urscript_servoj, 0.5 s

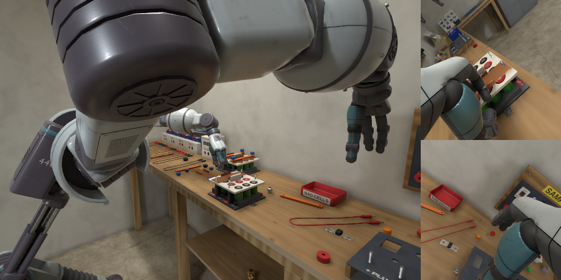R joints 59 118 -21 103 115 -54 2, 583 -636 312, 0 0 -100, 100 0 0, 119, tips 21 -14 152, 30 130 154, 6 130 155. L joints 125 41 -92 107 121 -57 -50, 641 -12 97, 2 -10 -99, 27 96 -9, 5, tips 24 -40 133, 26 -77 135, 9 -55 93. Torso joints 347. Base. Camera -54 -834 464, 60 77 -20, 78 -62 -3
servoj([1.0222, 2.0640, -0.3677, 1.7956, 2.0069, -0.9441, 0.0378]) # right
rq_move(0) # right
set_thumb([0.021, -0.014, 0.152]) # right
set_index([0.030, 0.130, 0.154]) # right
set_middle([0.006, 0.130, 0.155]) # right
servoj([2.1856, 0.7225, -1.6046, 1.8613, 2.1038, -0.9908, -0.8781]) # left
rq_move(245) # left
set_thumb([0.024, -0.040, 0.133]) # left
set_index([0.026, -0.077, 0.135]) # left
set_middle([0.009, -0.055, 0.093]) # left
set_torso([0.347])
set_base([0.000, 0.000, 0.0000])

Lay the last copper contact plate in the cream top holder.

servoj([1.0204, 2.0636, -0.3684, 1.7966, 2.0053, -0.9430, 0.0388]) # right
servoj([2.1464, 0.7297, -1.6023, 1.6952, 2.1419, -1.5429, -1.6636]) # left
rq_move(246) # left
set_thumb([0.024, -0.041, 0.133]) # left
set_index([0.026, -0.077, 0.136]) # left
set_torso([0.348])
set_base([0.000, 0.000, -0.0001])
